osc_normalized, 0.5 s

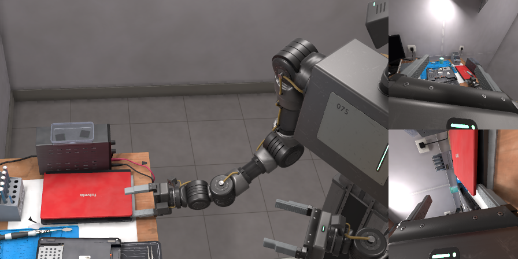R 449 -479 832, 78 -61 -14, -11 8 -99, 110. L 442 14 1254, 47 -88 -7, -88 -47 -6, 110. Camera 1220 431 2430, -51 -46 -72, -72 69 8

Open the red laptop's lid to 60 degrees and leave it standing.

[0.048, -0.067, -0.059, 0.147, 0.055, -0.013, -1.00, 0.000, 0.000, 0.000, 0.000, 0.000, 0.000, -1.00]
